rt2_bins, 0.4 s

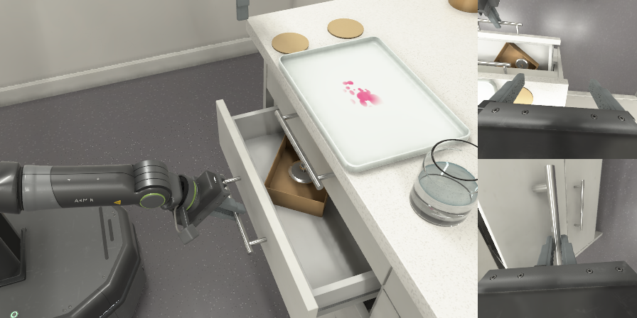R 508 -332 35, 70 0 -71, -71 0 -70, 12. L 593 -80 353, 0 0 -100, 0 100 0, 110. Camera 380 -830 761, 18 65 -74, 95 -30 -3

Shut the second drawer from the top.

0 191 128 128 128 128 128 254 128 128 128 128 128 128 0
